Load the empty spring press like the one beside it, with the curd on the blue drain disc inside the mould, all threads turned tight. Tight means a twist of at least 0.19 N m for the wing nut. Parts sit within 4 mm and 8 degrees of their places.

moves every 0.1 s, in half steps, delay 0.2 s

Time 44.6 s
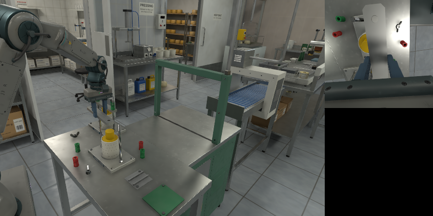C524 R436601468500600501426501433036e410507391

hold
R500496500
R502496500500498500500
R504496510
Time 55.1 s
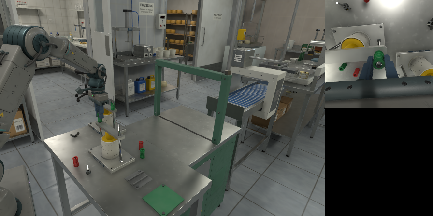C524 R427614491500600500430500571023e402518415

hold
hold
hold
R500500500500500500514
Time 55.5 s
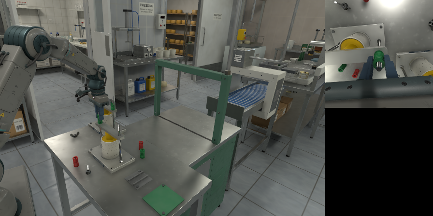C524 R427616491500600500430500571023e402519416

hold
hold
hold
R500494500
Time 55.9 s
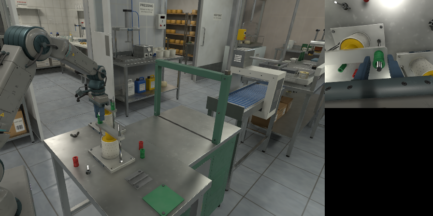C524 R427616491500600500430500571037e402519416

R502468500
R504440500500500500506
R516430494500498500500
R532442490500494500500
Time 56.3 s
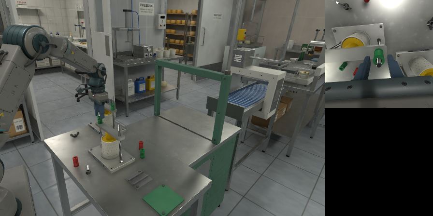C524 R427611491500600500430500571037e402518415

R558484485500486502500
R580530481500476502500
R594562477500472500500
R596574475500472500500
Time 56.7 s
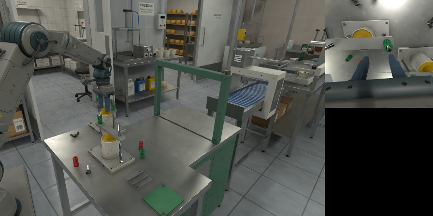C524 R436603488499600500424499565043e404516411

R596580473502472500500
R598580475502474498500
R598580473500474498500
R596580475500474500500
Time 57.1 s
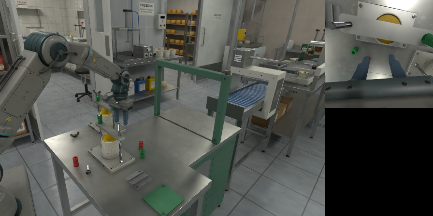C524 R457620483499600500412499548043e417522414

R588582477502474500500
R574582481502478500500
R546570486500488498500
R520554494500496498500
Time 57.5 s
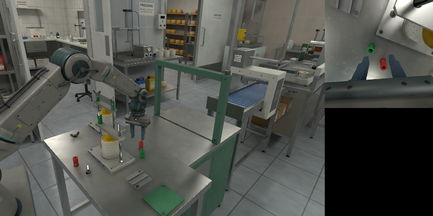C524 R478638478500600501405499530043e431534416

R504528500
hold
R500500500
hold
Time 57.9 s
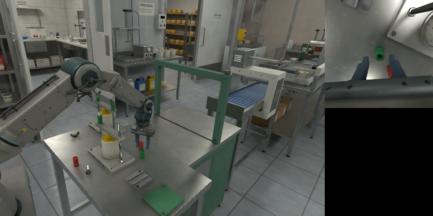C524 R482647477500600501404500526043e437542417

R500502500
R500518502
R498538502
R498544502
R500538500
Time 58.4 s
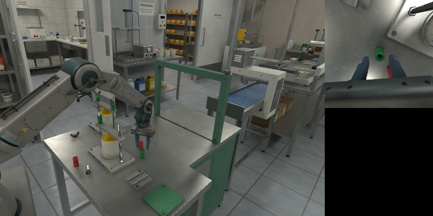C524 R482649477500600501404500526043e438542418

R500522500
hold
hold
R500498500502500500460
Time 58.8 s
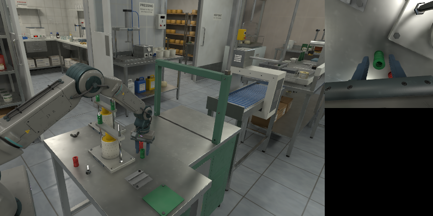C524 R482657477500600500404500526043e439547420

R500500500500500500460
R500500498500500500462
hold
R500500500
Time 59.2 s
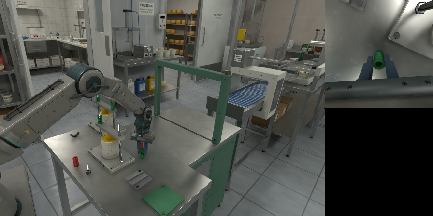C524 R482657477500600501404500526023e439547420

hold
hold
R500470500
R500438500
R500416498
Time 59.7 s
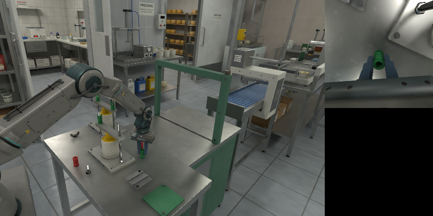C524 R482657477500600501404500526023e439547420

R500412498
R500410500
R498410500
R494412496
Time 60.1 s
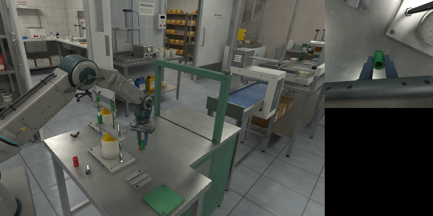C524 R482641477500600501404500526023e436538416

R488412492
R480414486500504500500
R470416480500512500500
R452414468498530500500
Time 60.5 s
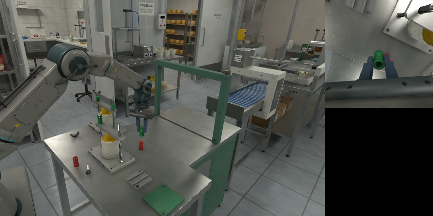C524 R480621476500600501404500526023e431529411

R436414457498546502500
R426422451500552502500
R426434451500550500500
R438452459498538500500
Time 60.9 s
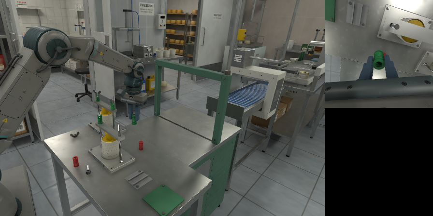C524 R471603469500600501411500546023e420516402

R456468472498526502500
R480486486
R496496496500504500500
hold
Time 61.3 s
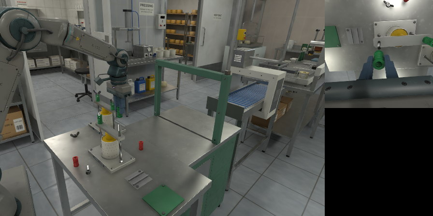C524 R457592461500600501428500570023e408507392

hold
R500520500
R500540502
R500544502
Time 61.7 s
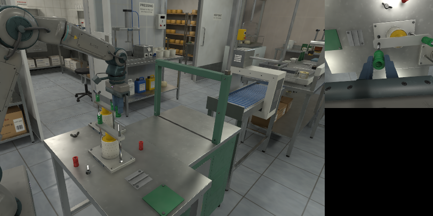C524 R457591460500600501430500571023e408506392

R502534500
R500526498
R500524500
R500536500
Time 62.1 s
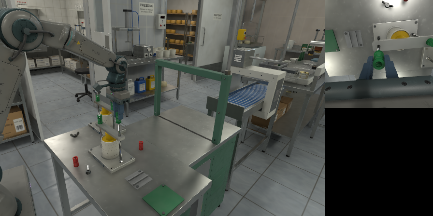C524 R457600460500600501430500571023e409508394

R500548500
R500552500
R500550500
R500536500
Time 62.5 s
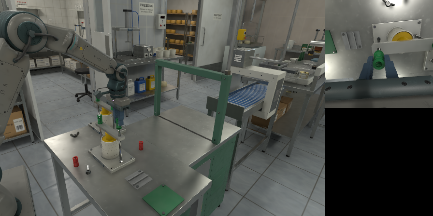C524 R457609461500600501430500571023e412510397

R500522500
R500510498
hold
R500498500
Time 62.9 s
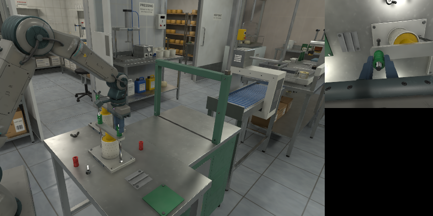C524 R457616461500600501430500571023e413512399

hold
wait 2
R500500500500500502514
hold
R500500498500500500500
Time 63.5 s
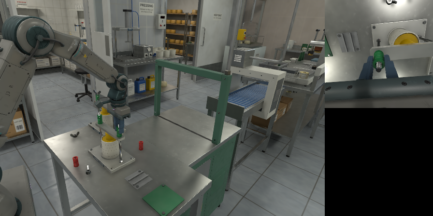C524 R457616461500600501430499571023e413512399

hold
R500484500
R500458500
R494450498500502500529
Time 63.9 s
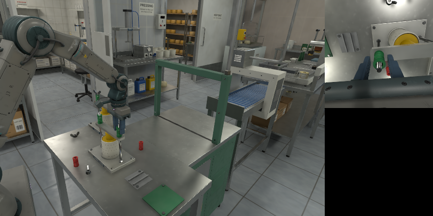C524 R457616460500600501430499571037e413512399

R482464492500506500500
R468500486500512500500
R454544478500518500500
R442576473500522500500
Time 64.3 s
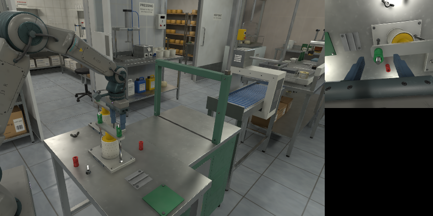C524 R455608460500600501431499572066e410509396

R434592469500524500500
R430596467500526500500
R430596467500526500500
R432592469500524500500
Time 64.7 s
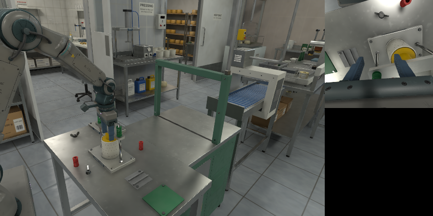C524 R443622454500600501443499582066e407508396

R436588469500524500500
R446574474500520500500
R460554482500514500500
R476532488500510500500
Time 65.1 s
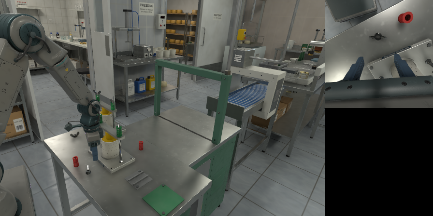C524 R429643447500600501460499592066e405511404

R490512494
hold
hold
hold
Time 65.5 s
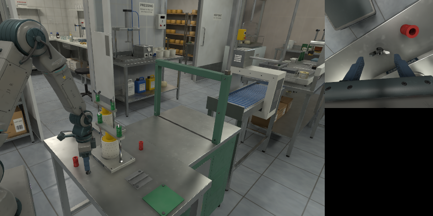C524 R423651445501600501467499595066e404514408

R500514502
R498528504500502502500
R500530502
R500524500
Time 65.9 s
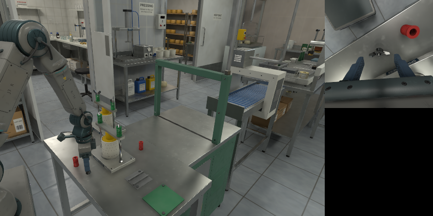C524 R423653445500600501467499595066e405515409

R500520500
R500520500
R500512500
hold
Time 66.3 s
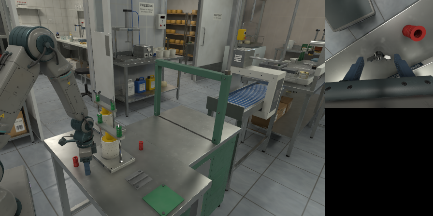C524 R423658445500600501468499595066e407518413

hold
R500500500498500500460
R500500500498500500460
R500500500500500500460
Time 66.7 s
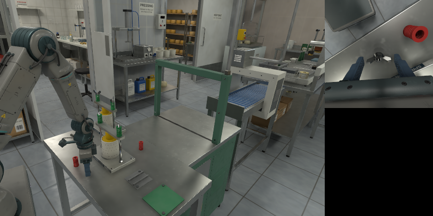C524 R423659445500600501468499595066e408519415

R500500500502500500490
R500500500500500500490
R500500500500500500490
hold
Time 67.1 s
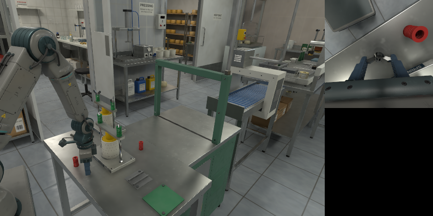C524 R423659445500600501468499595051e408519415

hold
hold
hold
R500472500
R500442500
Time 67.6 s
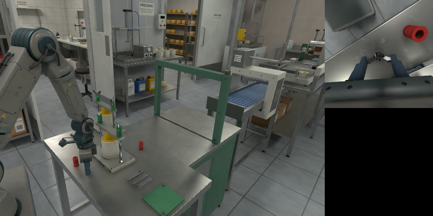C524 R423659445500600501468499595051e408519415

R500422498
R500416498
R502414500
R502414500
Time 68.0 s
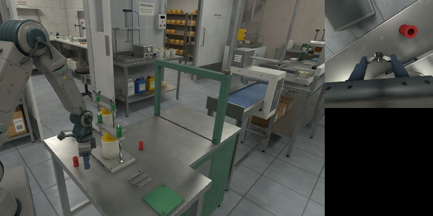C524 R422649445500600501468499595051e404513407

R502414500
R502414500
R510416504
R520418508500498500500
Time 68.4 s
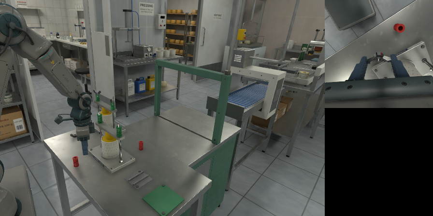C524 R423630445500600501468499595051e397505393

R534422516498492500500
R550428522498482500500
R574440533500470500500
R592450541500460500500
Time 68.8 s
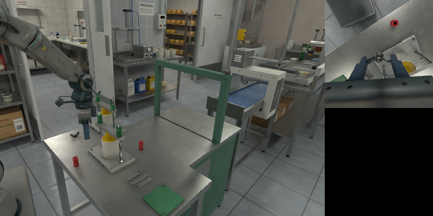C524 R427611447500600501466499594051e394501384

R600464545500458498500
R594478543502462498500
R574486533502470500500
R552490522500480500500
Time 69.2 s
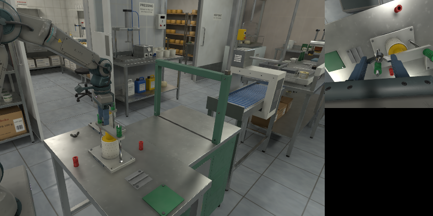C524 R448599456500600500439500579051e403505391

R526494512500490498500
hold
hold
hold
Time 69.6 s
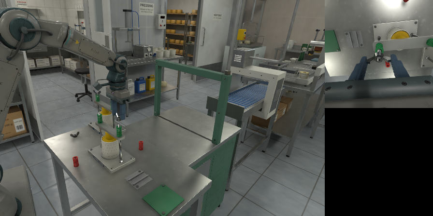C524 R457598460500600500429500571051e407508395

hold
R498504500500500502500
R498510500
R500512500
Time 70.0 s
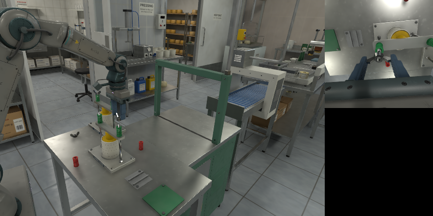C524 R457598460501600501429500571051e407508395

R500512500
R500510500
R500510500
R500512500
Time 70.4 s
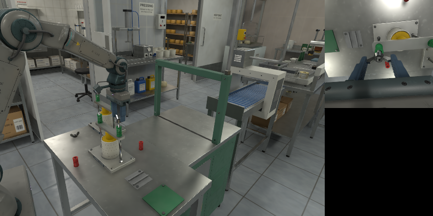C524 R457600460500600501429499571051e408508395

R500512500
R500510500
R500510500
R500510498
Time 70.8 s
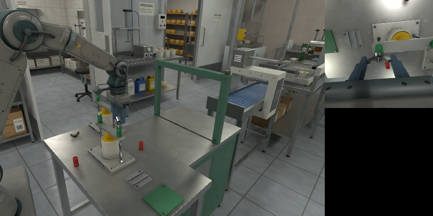C524 R457603460500600501429499571051e408509396

R500510498
R500510500
R500510500
R500500500
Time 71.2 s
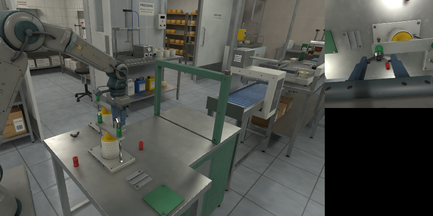C524 R457605460500600501429499571051e409509397

hold
hold
hold
hold
hold
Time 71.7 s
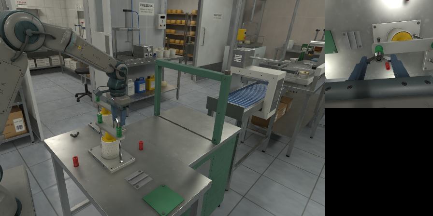C524 R457605460500600501429499571051e409509397

R500500500500500500512
hold
hold
hold
hold
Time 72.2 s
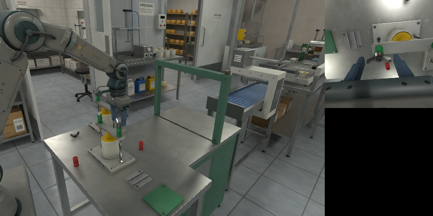C524 R457605460500600501429499571063e409509397

R510500508
R522498522
R514498530
R490498528
R472498504
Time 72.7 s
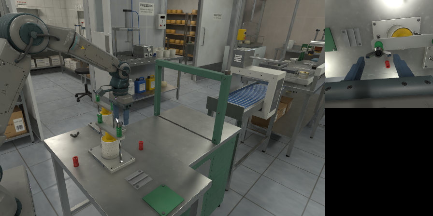C524 R459604463500600500429500571063e410510399

R468500472
R462500466
R450500480500500500500
R448500510
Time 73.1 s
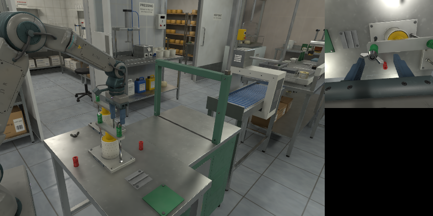C524 R453604462500600501429499571063e407508396

R460500536
R484500550500500500500
R510500556
R534500542
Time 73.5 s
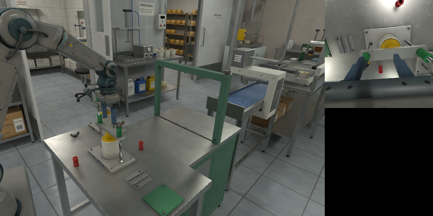C524 R445604465500600501429500571063e404508397

R554502518
R554500488
R542500462
R518500448
